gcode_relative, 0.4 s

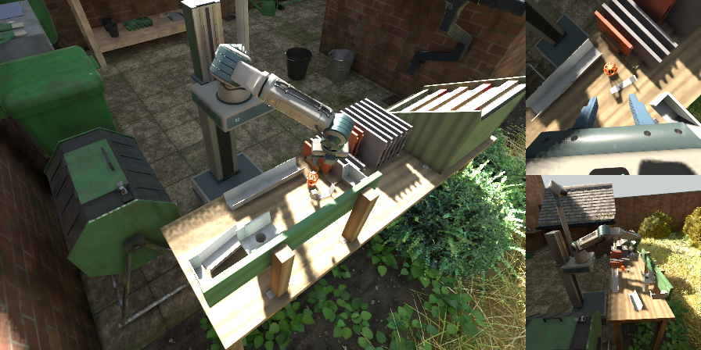R 598 21 247, -26 23 -94, 66 75 0, 52. Base. Camera 1015 -571 965, -52 40 -75, 60 80 1

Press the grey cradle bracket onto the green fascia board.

G91 G1 X-19.0 Y-15.1 Z-44.5 A2.5 B2.7 C-26.7 S51.9
